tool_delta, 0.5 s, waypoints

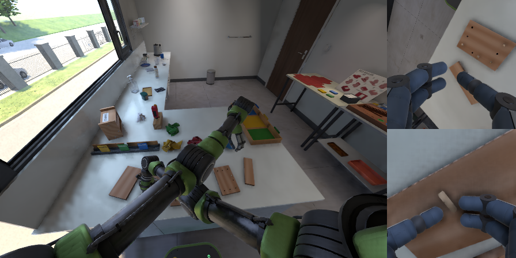R -267 848 326, 0 100 0, 41 0 91, 18, tips 0 -18 130, 12 17 131, -12 17 131. L 229 554 439, 18 87 -45, -50 48 72, 13, tips 0 16 145, 12 -14 147, -12 -14 147. Base. Head -6 43. Camera 1688, 0 69 73, 100 0 0

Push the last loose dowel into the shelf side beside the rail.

R500500504500500500501t500501500i500500500m500499500 L500500500500500500501t500500501i500499500m500500500 B500500500
